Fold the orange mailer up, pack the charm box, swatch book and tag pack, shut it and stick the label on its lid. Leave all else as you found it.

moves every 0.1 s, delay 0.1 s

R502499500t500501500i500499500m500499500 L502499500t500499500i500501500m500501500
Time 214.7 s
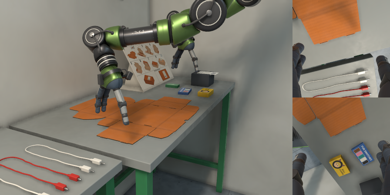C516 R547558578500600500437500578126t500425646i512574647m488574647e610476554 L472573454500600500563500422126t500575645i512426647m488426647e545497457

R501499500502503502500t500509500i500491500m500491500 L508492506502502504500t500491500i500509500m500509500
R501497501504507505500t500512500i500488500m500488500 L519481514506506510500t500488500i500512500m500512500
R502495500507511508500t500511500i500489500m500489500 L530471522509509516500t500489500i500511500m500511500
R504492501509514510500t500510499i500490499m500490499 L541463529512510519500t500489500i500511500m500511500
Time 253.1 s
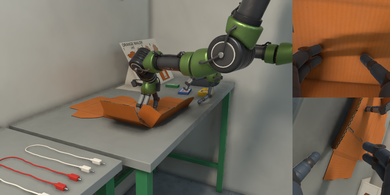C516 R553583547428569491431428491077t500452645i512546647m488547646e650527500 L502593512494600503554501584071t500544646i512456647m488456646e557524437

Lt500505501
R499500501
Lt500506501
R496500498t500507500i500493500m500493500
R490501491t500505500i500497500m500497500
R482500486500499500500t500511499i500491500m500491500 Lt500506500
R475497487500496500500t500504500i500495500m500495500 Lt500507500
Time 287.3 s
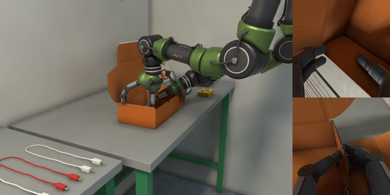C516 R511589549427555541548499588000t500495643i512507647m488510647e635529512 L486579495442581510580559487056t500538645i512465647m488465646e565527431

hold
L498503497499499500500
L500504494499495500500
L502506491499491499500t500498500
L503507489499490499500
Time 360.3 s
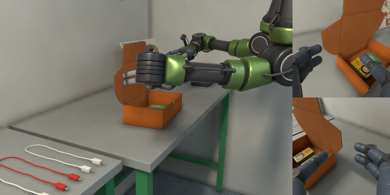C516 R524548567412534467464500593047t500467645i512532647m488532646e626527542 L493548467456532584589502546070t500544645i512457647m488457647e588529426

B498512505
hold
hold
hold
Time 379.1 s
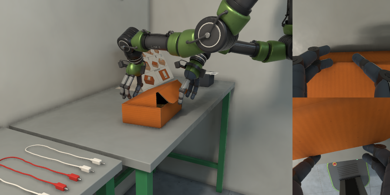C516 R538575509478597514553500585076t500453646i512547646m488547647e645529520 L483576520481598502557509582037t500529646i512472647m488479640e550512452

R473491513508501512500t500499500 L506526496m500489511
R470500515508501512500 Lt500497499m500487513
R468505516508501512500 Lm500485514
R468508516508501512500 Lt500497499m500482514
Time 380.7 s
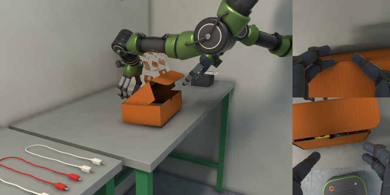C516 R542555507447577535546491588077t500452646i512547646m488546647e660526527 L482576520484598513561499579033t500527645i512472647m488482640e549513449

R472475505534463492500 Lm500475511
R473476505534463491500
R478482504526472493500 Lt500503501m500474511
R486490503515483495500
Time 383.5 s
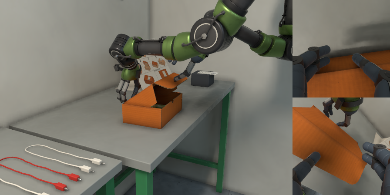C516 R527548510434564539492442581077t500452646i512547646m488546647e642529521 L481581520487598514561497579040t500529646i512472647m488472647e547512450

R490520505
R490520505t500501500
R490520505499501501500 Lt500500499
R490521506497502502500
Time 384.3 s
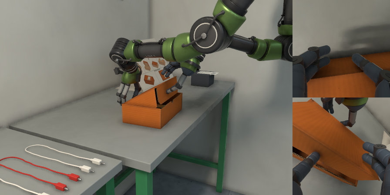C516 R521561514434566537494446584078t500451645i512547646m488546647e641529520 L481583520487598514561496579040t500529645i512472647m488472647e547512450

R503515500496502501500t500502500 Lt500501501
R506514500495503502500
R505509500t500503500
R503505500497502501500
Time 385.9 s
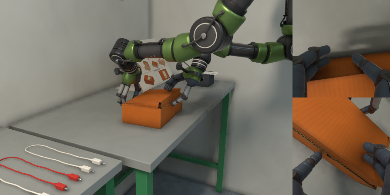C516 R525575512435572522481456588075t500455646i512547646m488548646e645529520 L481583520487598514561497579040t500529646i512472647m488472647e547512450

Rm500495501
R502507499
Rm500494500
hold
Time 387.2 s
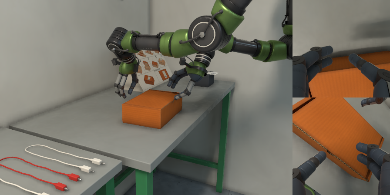C516 R529566512435573522479455587052t500465646i512533646m488535647e647529521 L479571522487598514561497579026t500521644i512478645m488478645e546511450

R540479549509496501500t500512500i500488500m500488500 L514453459492489494500
R540491561511495501500t500503499i500498500m500498499 L519469442488485492500t500503501
R535497567512495500500t500509498i500494499m500494499 L521482436487483491500
R526499572511495500500t500502500i500499500m500499500 L516492451490487493500
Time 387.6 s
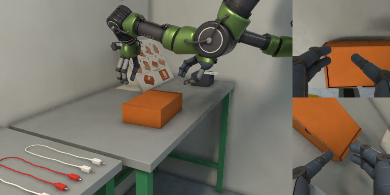C516 R541559528433570525475447581030t500476645i512523646m488524646e657527518 L483556508492600504551501586036t500527645i512474646m488474647e550515446

R519500575511495500500t500508498i500494499m500494499
R517499577510496500500t500499501i500499501m500498501 L503500490497497498500
R520500577510496500500t500503499i500497499m500497499
R525500576510496500500t500497501i500501500m500499500
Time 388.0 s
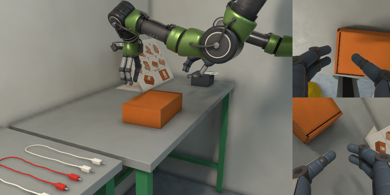C516 R548558553431566529471438573021t500481645i512519646m488520646e657526510 L486555498497600497543504590037t500528645i512474646m488474647e553518441

R531500574510496500500
R536499572509497500500i500501501m500500501
R541499569509497500500
R546499566509497500500
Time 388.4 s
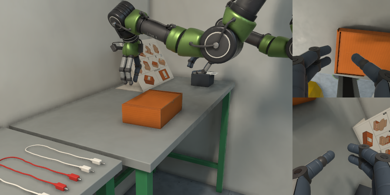C516 R558558578429563532468431565023t500479645i512520646m488520646e648527507 L486555498497600497543504590037t500528645i512474646m488474647e553518442

R550500562509497499500
R555499559509496499500
R558500555510496499500
R562499552510496500500
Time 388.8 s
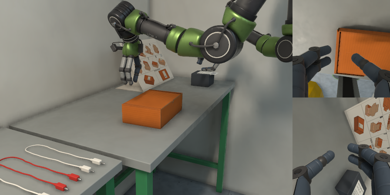C516 R574558598428560535465425556023t500479645i512520647m488520647e640528509 L486555498497600497543504590037t500528645i512474646m488474647e553518442

R566500547511496500500
R569499543512495500500
R570499540513494499500
R570499540514494499500
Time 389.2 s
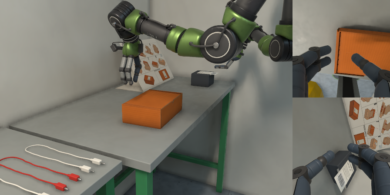C516 R596558614425555537462418544023t500479645i512520647m488520647e636529515 L486555499497600497543504590037t500528645i512474646m488474647e553518442

R568499542515494499500
R562499549514494500500
R554499553513494499500
R536499541
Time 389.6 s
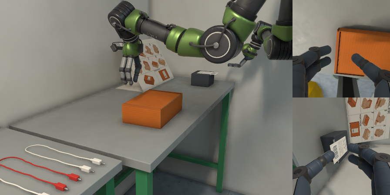C516 R617557628422548540460413528023t500479645i512520647m488520647e637529525 L486555498497600497543504590037t500528645i512474646m488474647e553518442

R519499522
R507499507
hold
hold
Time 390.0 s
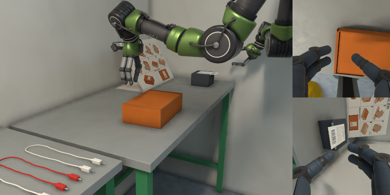C516 R624557637421547540458412522023t500479645i512520647m488520647e640528535 L486555499497600496543505590037t500528645i512474646m488474647e553518442

hold
hold
R494517502505501509500
R488535505510502518500
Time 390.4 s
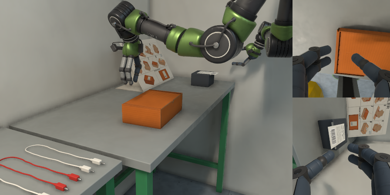C516 R624557637421547541458412522023t500479645i512520647m488520647e640528535 L486555499497600497543505590037t500528645i512474646m488474647e553518442

R484550506513502525500
R482552507514503526500
R480543509511503520500
R478532511508503513500
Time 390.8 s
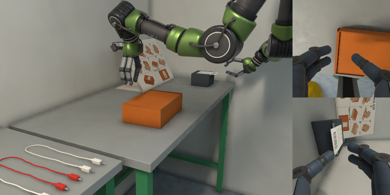C516 R618572640413518546484402509023t500479645i512520647m488520647e640528534 L486555499497600497543505590037t500528645i512474646m488474647e553518442

R477518512504502507500
R477509512
R477503511
R478500510
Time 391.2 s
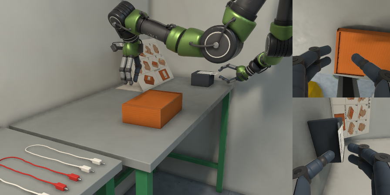C516 R610578644413508549493400504023t500479645i512520647m488520647e640527538 L486555499497600496543505590037t500528645i512474646m488474647e553518442

R485499507
hold
hold
hold
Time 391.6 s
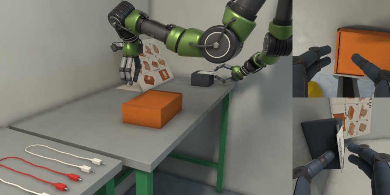C516 R605579647413508549493400504023t500479645i512520647m488520647e639527540 L486555499497600496543505590037t500528645i512474646m488474647e553518442

R500499499
hold
Rt500505500i500495500m500495500
hold
Ri500495500m500494500
Rt500505500i500495500m500494500
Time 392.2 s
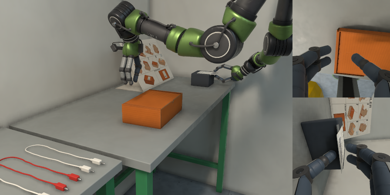C516 R605579647413509549493400504016t500483645i512516647m488516647e639527540 L486555499497600496543505590037t500528645i512474646m488474647e553518442

Rt500505500i500495500m500494500
Ri500495500m500494500
Rt500505500i500494500m500494500
Rt500505500i500494500m500494500
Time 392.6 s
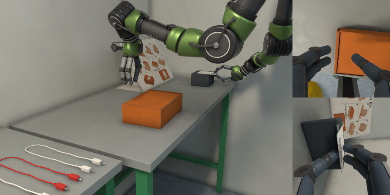C516 R605579647413508549493400504005t500488645i512511647m488510647e639527540 L486555499497600497543505590037t500528645i512474646m488474647e553518442

Rt500505500i500494499
Rt500505500
R503496498t500507496i500494497m500493496
R507492496500500499500t500515491i500488494m500486493
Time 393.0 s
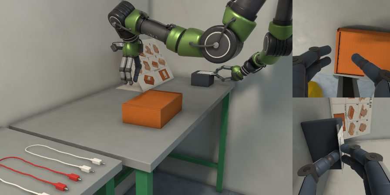C516 R605579647413508549493400504000t500492646i512506647m488507648e639527540 L486555499497600497543505590037t500528645i512474646m488474647e553518442

R512485493499500497500t500521487i500483491m500481490
R518476489497500495500t500520488
R521465487495500490500t500519489i500483491m500481490
R520455488491500485500
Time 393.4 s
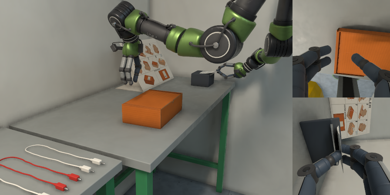C516 R609574645414513549489401507000t500494644i512506646m488505647e639527537 L486555499497600496543505590037t500528645i512474646m488474647e553518442

R514448486489500480500
R505445480487500476500
R491453470489500479500
R475468458493499487500
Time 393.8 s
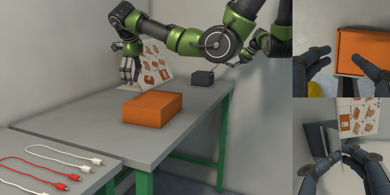C516 R613558639419538545466408519000t500494644i512506646m488505647e638528533 L486555499497600496543505590037t500528645i512474646m488474647e553518442

R461484450496499494500
R450493450
R444497453
R440498457500498500500
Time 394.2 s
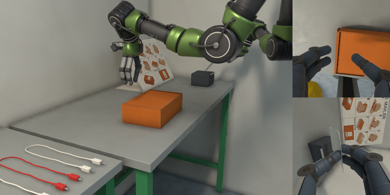C516 R600552624423548543458412523000t500494644i512506646m488505647e636529522 L486555499497600496543505590037t500528645i512474646m488474647e553518442

R439499458
R439499458500498500500
R441499456
R443499454
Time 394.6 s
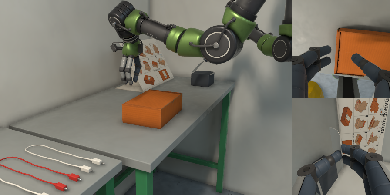C516 R579552610423548542457412523000t500494644i512506646m488505647e638529511 L486555499497600496543505590037t500528645i512474646m488474647e553518442

R444499451
R446499449500499500500
R449499446
R452499445500498500500
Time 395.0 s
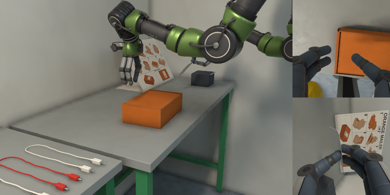C516 R560552594423549542457413523000t500494644i512506646m488505647e644528507 L486555498497600497543505590037t500528645i512474646m488474647e553518442

R455499442
R458500439
R461500437
R464499435
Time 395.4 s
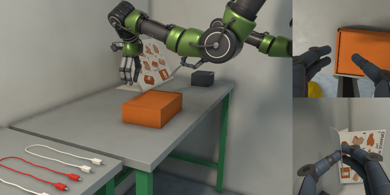C516 R545552575423549541457413522000t500494644i512506646m488505647e651527509 L486555498497600497543505590037t500528645i512474646m488474647e553518442

R468499434499498500500
R470499432t500518490
R473500431
R475499430
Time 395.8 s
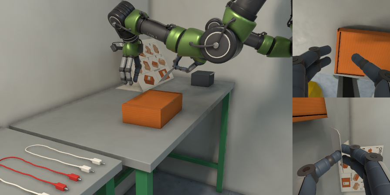C516 R533552553423549540456413522000t500494644i512505646m488505647e652528516 L486555498497600497543505590037t500528645i512474646m488474647e553518442

R475499430499498500500
R473499431
R468499434
R462500437
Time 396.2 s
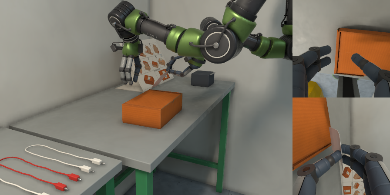C516 R524552530422549539456413522000t500494644i512505646m488505647e645529520 L486555498497600497543505590037t500528645i512474646m488474647e553518442

R466499450
R478499469
hold
hold
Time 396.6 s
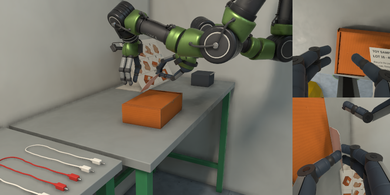C516 R514552515422549539456413522000t500494644i512505646m488505647e632529519 L486555498497600497543504590037t500528645i512474646m488474647e553518442

R501499500500499500500
R501499500
hold
hold
hold
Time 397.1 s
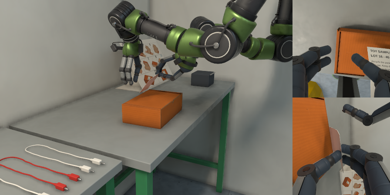C516 R514552514422549538455413522000t500494644i512505646m488505647e631529518 L486555498497600497543504590037t500528645i512474646m488474647e553518442

hold
R502499501
Rt500517491i500483491m500480489
hold
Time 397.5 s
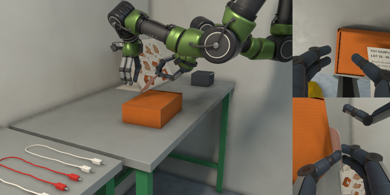C516 R514552514422550538455413522000t500494644i512505646m488505647e631529518 L486555498497600497543504590037t500528645i512474646m488474647e553518442

hold
hold
R495506503
R491512506 L502500502
R491515506 L506504513
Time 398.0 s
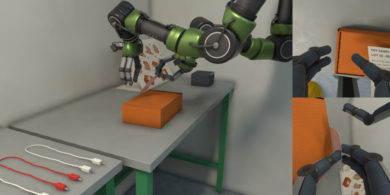C516 R513553515422550538455413521000t500494644i512505646m488505646e631529518 L486555498497600497543504590037t500528645i512474646m488474647e553518442

R496515503 L511509526
R503514499 L515512536
R510515496 L517514540
R513516494499500499500 L517518536501500500500
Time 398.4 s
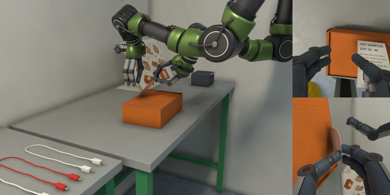C516 R511558516422550538455413522000t500494644i512505646m488505646e630529518 L489558507497600496543505590037t500528645i512474646m488474647e553517444

R514519493498500497500 L516522529
R513521493497500495500 L514526519503500499500
R511524494497500493500 L512528511504500499500
R508524496496500492500 L509527504
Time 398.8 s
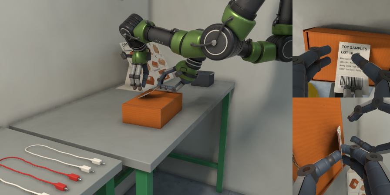C516 R516565514424553537452415524000t500494644i512505646m488505646e633529519 L494566516498600498543503590037t500528645i512474646m488474647e555517448

R506523497496500492500 L507523501502500499500
R504516498497500494500 L505520500
L504517500
L503511499
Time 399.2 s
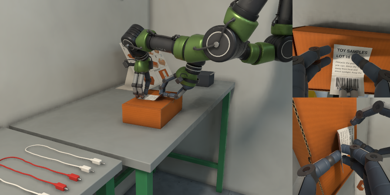C516 R517572513428561535446420527000t500494644i512505646m488505646e632529519 L496574517499600500543500590037t500528645i512474646m488474647e556518447

L502505499
R501500500
Lt500502501
hold
hold
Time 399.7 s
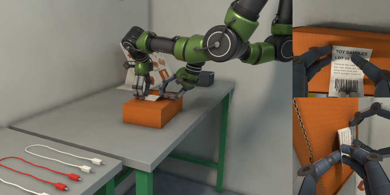C516 R518573513429561535445421527000t500494644i512505646m488505646e631529519 L496575517499600501543499590036t500526645i512474646m488474647e557518447

R501499500t500509496i500491496m500490495 L505495496500500500500m500499500
Rt500499500i500499500m500499500 L510488494t500503502
R501498500t500498500i500501500m500501500 L518489490502500499500
Rt500498500i500503500m500503500 L523495488503500499500t500500501
Rt500497500i500504500m500504500 L520507489t500499499
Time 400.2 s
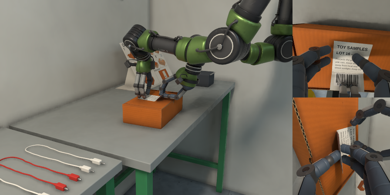C516 R518573513429561535445421527000t500492644i512506646m488506647e632529519 L499572516499600502543499590039t500529646i512474646m488473647e559519445

R501498499t500492500i500509500m500510500 L513514494
R500498500t500489500i500509500m500510500 L506513497t500499499
R500498500t500489501 L502508499
R500498500t500491501
